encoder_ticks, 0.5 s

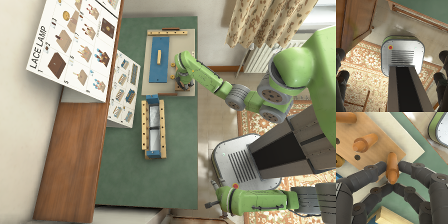R joints 50 -17 65 63 127 140 -41, 356 -505 87, 0 0 -100, -45 89 0, 14, tips 18 -14 147, 18 16 147, -18 8 147, -18 -6 147. L joints -16 -55 94 80 105 165 -149, 373 119 178, 0 0 -100, 0 -100 0, 126, tips 18 74 147, 18 -74 147, -18 -74 147, -18 74 147. Torso joints 754. Base. Camera 513 39 1213, -2 -34 -94, -96 27 -8
2622,1849,2786,2760,3492,3643,1583,14,18,-14,147,18,16,147,-18,8,147,-18,-6,147,1866,1424,3119,2958,3239,3923,351,126,18,74,147,18,-74,147,-18,-74,147,-18,74,147,754,0,0,2048

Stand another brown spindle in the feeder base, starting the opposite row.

2585,1808,2916,2712,3423,3730,1444,10,18,-12,147,18,13,147,-18,6,146,-18,-4,146,1867,1424,3119,2959,3240,3923,350,126,18,74,147,18,-74,147,-18,-74,147,-18,74,147,754,0,0,2048
